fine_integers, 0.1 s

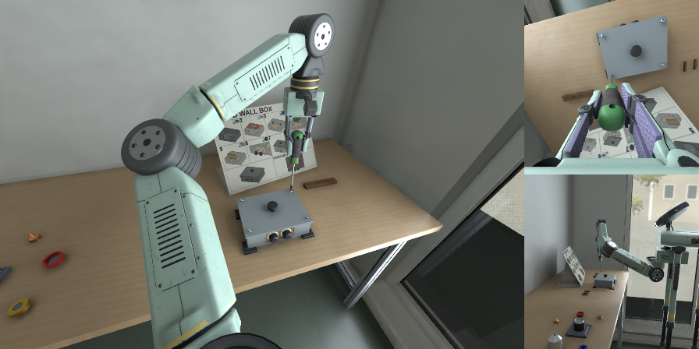R 658 -240 241, 0 0 -100, 21 98 0, 31. Base. Head -16 37. Camera 239 -23 491, 77 -21 -61, -27 -96 0
65813,-24049,24089,3330,31239,-1,3058,0,0,0,-2724,6524

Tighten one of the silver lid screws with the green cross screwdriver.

65766,-24160,24176,-4716,31060,-13,0,-3,-8,0,-2709,6524
